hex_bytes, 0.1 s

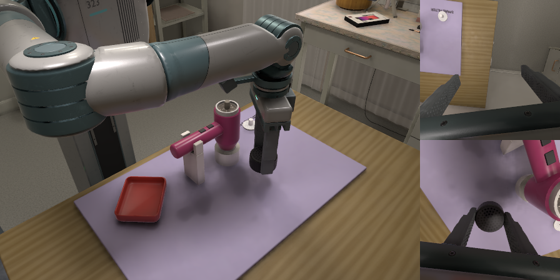R 100 491 539, -1 100 0, -11 0 99, 57. L 365 220 786, 0 100 0, 57 0 82, 128. Camera 568, -2 63 77, 100 3 0

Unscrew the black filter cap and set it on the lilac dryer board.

7EC7F98798057FE83CA22800800800800800800000
